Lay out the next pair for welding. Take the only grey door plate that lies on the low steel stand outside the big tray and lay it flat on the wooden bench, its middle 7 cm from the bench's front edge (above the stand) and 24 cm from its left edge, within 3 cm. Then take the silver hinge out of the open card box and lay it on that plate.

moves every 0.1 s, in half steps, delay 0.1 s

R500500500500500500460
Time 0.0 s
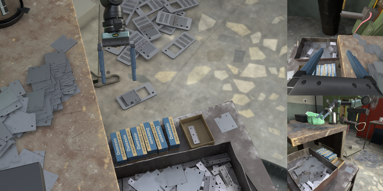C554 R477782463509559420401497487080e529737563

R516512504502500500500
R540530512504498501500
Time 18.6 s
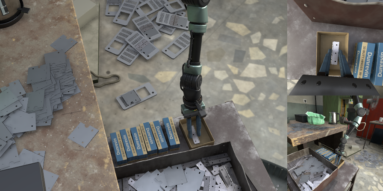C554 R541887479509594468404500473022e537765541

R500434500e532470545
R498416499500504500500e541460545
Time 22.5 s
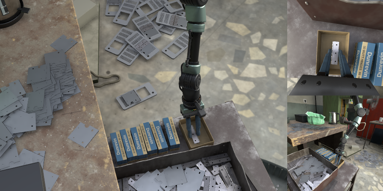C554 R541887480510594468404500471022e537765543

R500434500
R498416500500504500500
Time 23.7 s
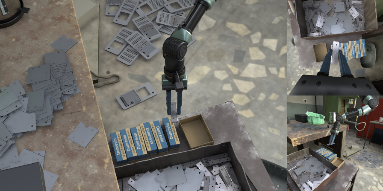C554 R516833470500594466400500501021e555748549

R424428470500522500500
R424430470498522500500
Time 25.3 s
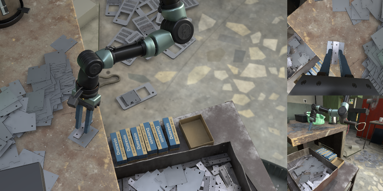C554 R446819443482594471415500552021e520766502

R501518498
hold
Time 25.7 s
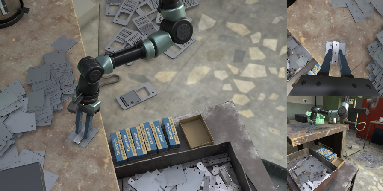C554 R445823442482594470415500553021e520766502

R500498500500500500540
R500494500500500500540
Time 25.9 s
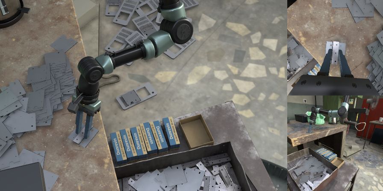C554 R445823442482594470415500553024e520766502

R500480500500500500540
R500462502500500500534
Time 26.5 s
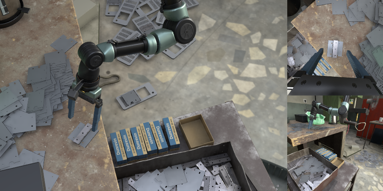C554 R447808446482594471415500553079e522765501

R529440548501500498500e539478490
R524458537e528480489
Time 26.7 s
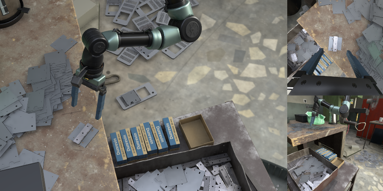C554 R451800451482594471415500553079e526763501

R514478521e518486491
hold
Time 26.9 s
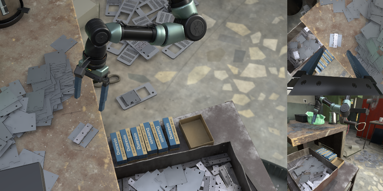C554 R453796455483594471415500553079e530761500

R500500502502500500500
hold
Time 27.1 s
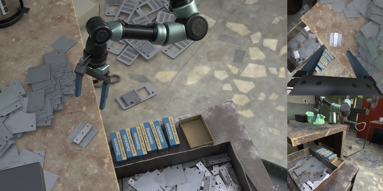C554 R453796455483594472415500553079e531760500

hold
hold
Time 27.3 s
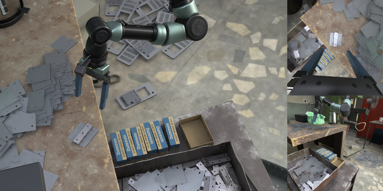C554 R453796455483595472415500553079e531761499

hold
hold
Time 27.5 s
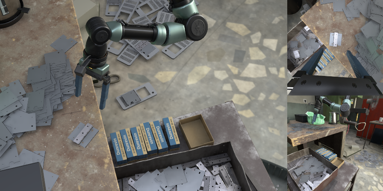C554 R453796456483595472415500553079e531761499

hold
hold
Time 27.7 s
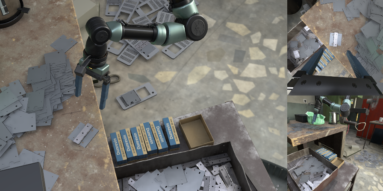C554 R453796456483595472415500553079e531761499

hold
hold
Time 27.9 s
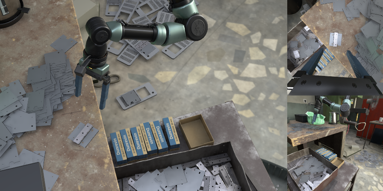C554 R453796456483595472415500553079e531761499

done
